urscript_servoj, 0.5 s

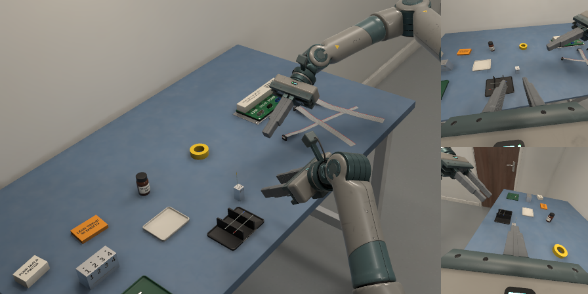R joints 105 93 -113 116 -51 27 -51, 571 -414 142, 66 61 -44, 69 -72 3, 0. L joints 64 8 -62 111 -136 76 38, 600 -194 143, 44 -65 -62, -78 -61 10, 46. Torso joints 661. Camera 815 817 1030, -7 -80 -60, -99 14 -6
servoj([1.8252, 1.6284, -1.9743, 2.0177, -0.8911, 0.4677, -0.8942]) # right
rq_move(255) # right
servoj([1.1212, 0.1453, -1.0746, 1.9439, -2.3711, 1.3265, 0.6660]) # left
rq_move(162) # left
set_torso([0.661])

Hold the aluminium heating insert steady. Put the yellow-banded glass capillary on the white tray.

servoj([1.6315, 1.4365, -1.9858, 1.8343, -0.2767, 0.4075, -1.5412]) # right
rq_move(225) # right
servoj([1.0602, -0.0236, -1.2056, 1.7010, -2.6134, 1.2184, 0.6576]) # left
